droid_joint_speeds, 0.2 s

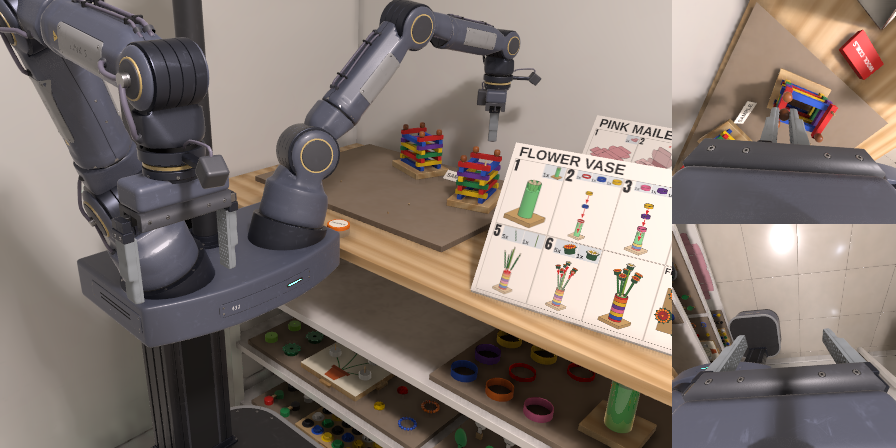R joints 4 10 2 88 -21 82 0, 428 -317 1089, 0 0 -100, 0 -100 0, 110. L joints 65 25 -20 57 6 78 -50, 166 735 1001, 1 0 -100, 53 -85 0, 14. Torso joints 494. Base. Camera 1011 -647 1426, -66 64 -39, 70 71 0

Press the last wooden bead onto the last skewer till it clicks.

[0.00, 0.00, 0.00, 0.00, 0.00, 0.00, 0.00, 0.00, -0.53, -0.53, -0.01, 0.89, -0.32, -0.35, 0.43, 1.00, 0.000, 0.000, 0.000, 0.00]
